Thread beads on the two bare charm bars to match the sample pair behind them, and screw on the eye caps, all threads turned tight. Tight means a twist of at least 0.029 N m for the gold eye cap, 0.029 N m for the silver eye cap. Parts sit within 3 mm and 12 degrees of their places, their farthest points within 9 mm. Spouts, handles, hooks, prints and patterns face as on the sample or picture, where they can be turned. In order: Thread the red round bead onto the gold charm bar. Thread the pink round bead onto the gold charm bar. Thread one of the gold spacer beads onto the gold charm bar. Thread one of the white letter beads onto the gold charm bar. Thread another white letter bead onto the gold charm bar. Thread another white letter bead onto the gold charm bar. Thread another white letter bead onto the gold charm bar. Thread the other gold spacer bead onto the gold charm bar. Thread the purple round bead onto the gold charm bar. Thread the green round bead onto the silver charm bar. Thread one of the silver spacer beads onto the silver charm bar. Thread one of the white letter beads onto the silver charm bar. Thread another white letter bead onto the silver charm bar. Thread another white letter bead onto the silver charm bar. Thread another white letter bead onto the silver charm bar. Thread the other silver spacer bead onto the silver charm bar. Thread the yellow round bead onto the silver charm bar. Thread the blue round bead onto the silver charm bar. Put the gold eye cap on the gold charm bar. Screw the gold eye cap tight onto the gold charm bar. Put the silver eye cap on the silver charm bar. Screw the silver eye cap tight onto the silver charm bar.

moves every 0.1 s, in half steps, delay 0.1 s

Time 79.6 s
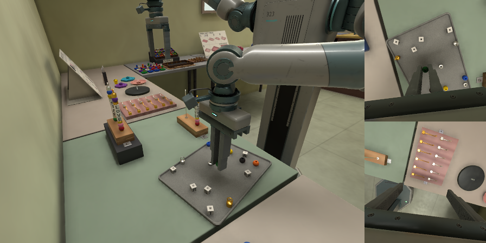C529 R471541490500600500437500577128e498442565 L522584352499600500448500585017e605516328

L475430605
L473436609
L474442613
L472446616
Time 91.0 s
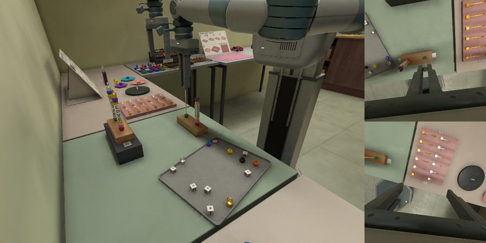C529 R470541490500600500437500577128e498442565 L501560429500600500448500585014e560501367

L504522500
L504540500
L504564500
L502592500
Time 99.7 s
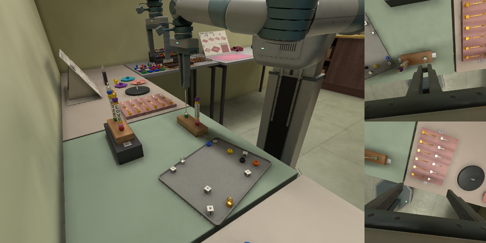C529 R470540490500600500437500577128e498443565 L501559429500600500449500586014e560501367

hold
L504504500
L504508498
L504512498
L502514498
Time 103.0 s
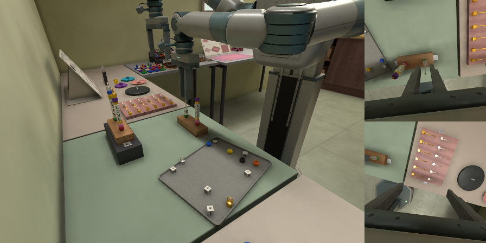C529 R470541490500600500437500577128e498443565 L502563428499600501448499585026e560503366

L541434451500490498500
L563464427500484498500
L575486410500480500500
L584506401500476500500
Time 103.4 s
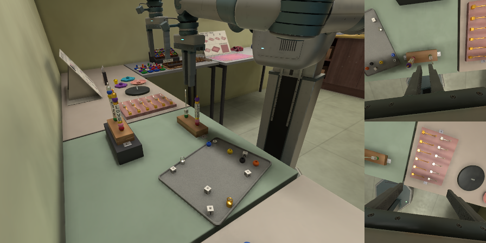C529 R470541490500600500437500577128e498443565 L510555418499600500441499581019e568499355

L584520399500474500500
L584532401500472498500
L580544403500472498500
L579554407500470498500
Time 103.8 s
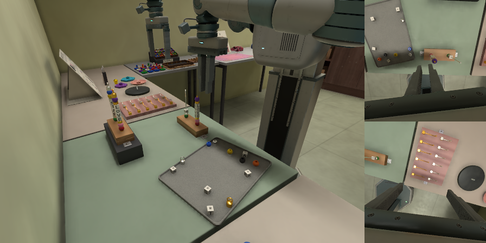C529 R470541490500600500437500577128e498443565 L524560400499600500429499570019e584503340

L577562409500470498500
L575566412500470498500
L573572414500472498500
L570576416500474500500
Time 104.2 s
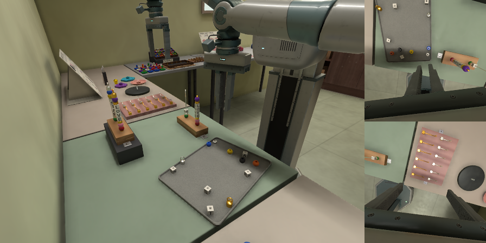C529 R470541490500600500437500577128e498443565 L537572384500600500417500556019e602511329

L566580421500476500500
L557582434500480500500
L545578447500484500500
L529564467498490500500
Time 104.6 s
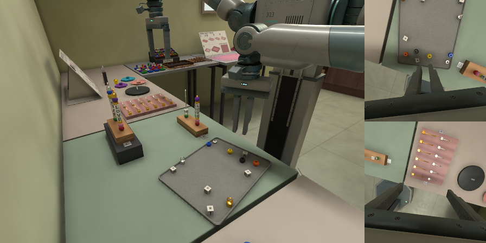C529 R471540490500600500437500577128e498443565 L547586372500600501411499545019e617519324

L516546482
L507526493
L504510498
hold
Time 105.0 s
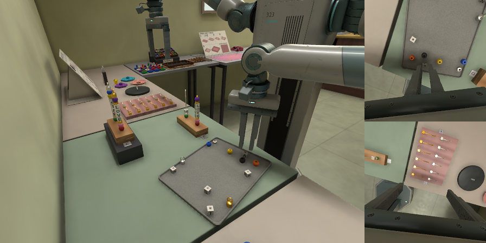C529 R470541490500600500437500577128e498443565 L549592370500600500410500543019e620522323

hold
hold
L502510500
L500522502
L502530502
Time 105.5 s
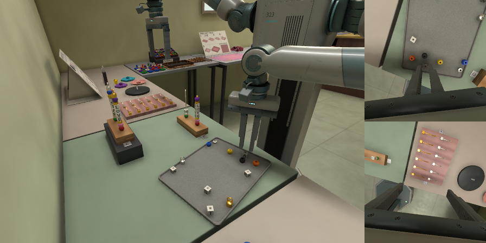C529 R470541490500600500437500577128e498443565 L549593370500600500410500543019e620523324

L502530500
L502526500
L502520500
L502512500
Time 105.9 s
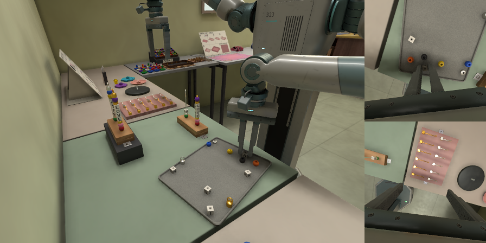C529 R470541490500600500437500577128e498443565 L549599370500600500410500543019e620526324

hold
hold
hold
L502498500500500500491
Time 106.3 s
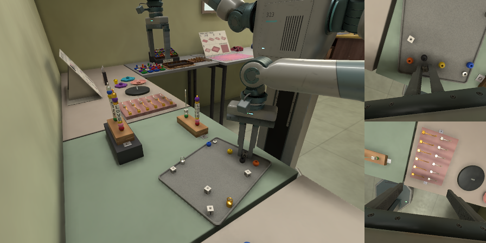C529 R470541490500600500437500577128e498443565 L549600370500600500410500543019e620526324

hold
hold
hold
L502486500
L502464502
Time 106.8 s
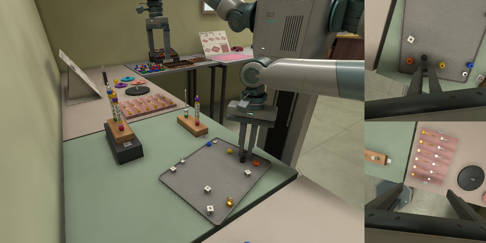C529 R470541490500600500437500577128e498443565 L549599370500600500410500543014e620526324

L495436509500502500500
L484412524500508500500
L468400544500514500500
L454400561500520500500
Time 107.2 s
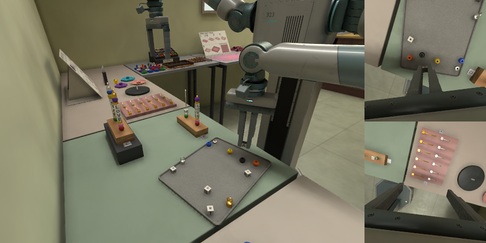C529 R471540490500600500437500577128e498443565 L546586373500600500412500547014e616519324

L445408572500524500500
L438414581502526500500
L436420583502528500500
L435424585500528500500
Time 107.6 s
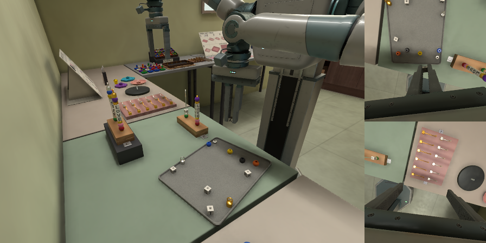C529 R470541490500600500437500577128e498443565 L534569388500600500421500561014e599511331

L435428587500528500500
L431434590500528502500
L429442592500528502500
L426452596500528502500
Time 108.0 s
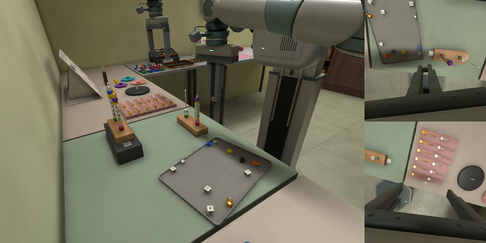C529 R470541490500600500437500577128e498443565 L523559402500600500431500572014e582504342

L424464599500528500500
L422476601500526502500
L426490596500522502500
L435504587500518502500
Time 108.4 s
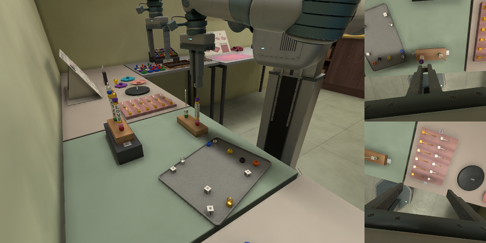C529 R470541490500600500437500577128e498443565 L509555419501600500443500582014e566500358

L451516566500512502500
L470524541
L486522520
L495512509
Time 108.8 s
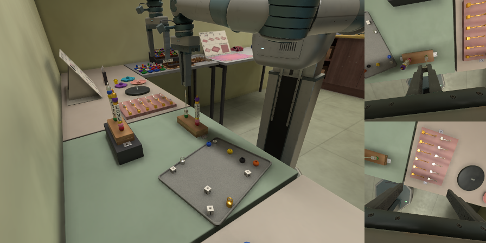C529 R470541490500600500437500577128e498443565 L502559429500600500448500585014e560501367

hold
hold
hold
L504504500
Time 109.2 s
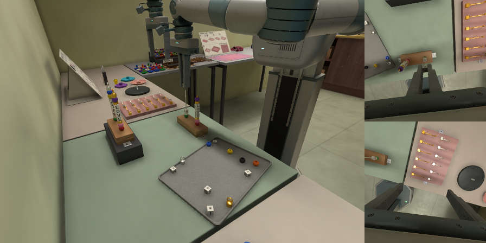C529 R470541490500600500437500577128e498443565 L501559429500600500448500585014e559501367

L506508497
L506512497
L504514498
L502514500
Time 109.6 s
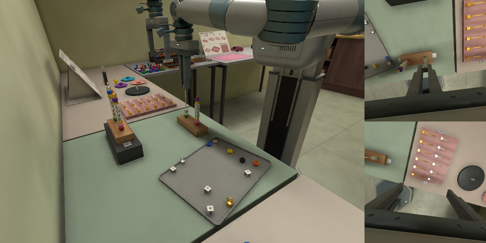C529 R470541490500600500437500577128e498443565 L502561429500600500448500585014e560503367

L502514500
hold
hold
hold
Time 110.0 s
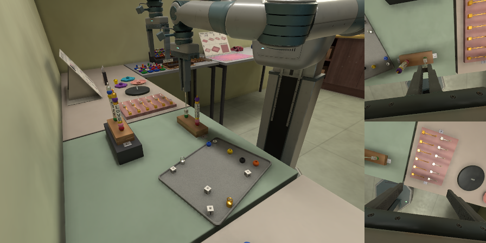C529 R470541490500600500437500577128e498443565 L502563429500600500448500585014e560504367

L504520500
L504546500
L504572500
L502584500
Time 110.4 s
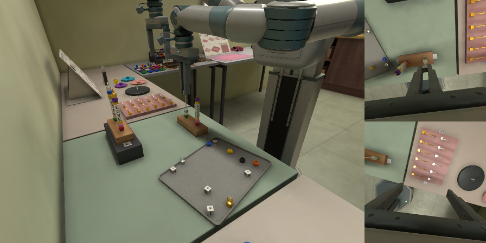C529 R470541490500600500437500577128e498443565 L502572429500600500448500585014e560508367

L502578500
L504564500
L502540500
L504522500500500500512
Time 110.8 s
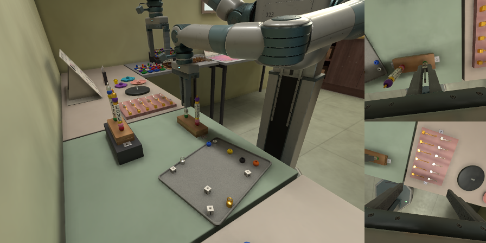C529 R470541490500600500437500577128e498443565 L502582429500600500448500585015e561515367

L502508500
hold
hold
hold
hold
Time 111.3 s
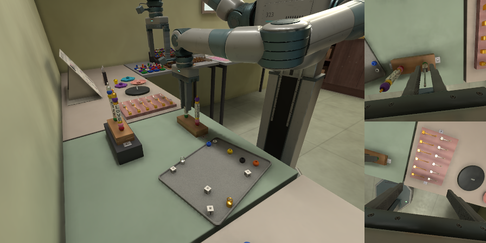C529 R470541490500600500437500577128e498443565 L501583429500600500448500585026e561516367

L504470500
L504440500
L502404500
L504386500
L503386494
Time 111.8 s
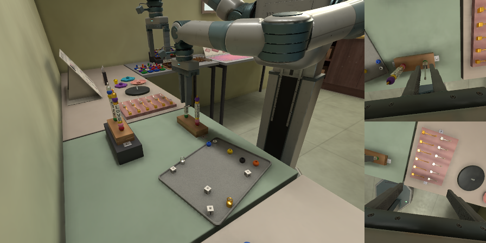C529 R470541490500600500437500577128e498443565 L502570429500600500448500585026e560508367

L504404483500498500500
L509438451500490500500
L511470418500484500500
L516500390500476500500
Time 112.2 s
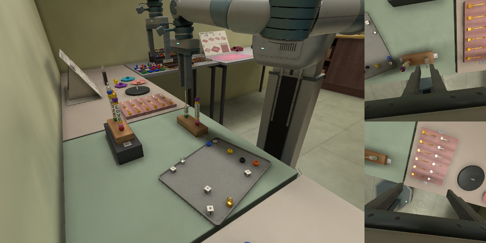C529 R470541490500600500437500577128e498443565 L502557422500600500444500583026e563500362

L519520375500472500500
L520530371500466500500
L518532369500464500500
L518532369500462500500
